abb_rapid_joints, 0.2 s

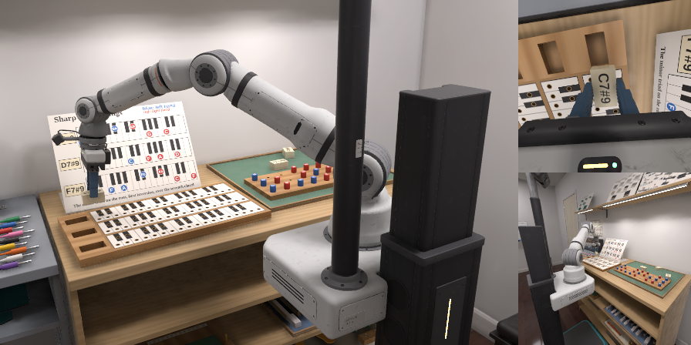R joints -41 55 58 7 63 -49, 591 492 98, 0 13 -99, 100 -5 -1, 33. Torso joints 495. Base. Camera -757 701 586, 83 -45 -33, -48 -88 -2
MoveAbsJ [-41.0,54.6,57.8,6.5,62.9,-48.9], vmax, fine, tool0;
g_MoveTo 32.7;
Set_torso [494.7];
Set_base [0.0,0.0,0.0];

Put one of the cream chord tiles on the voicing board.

MoveAbsJ [-43.3,59.7,49.7,6.7,65.7,-50.9], vmax, fine, tool0;
g_MoveTo 0.0;
Set_base [0.0,-0.1,0.0];
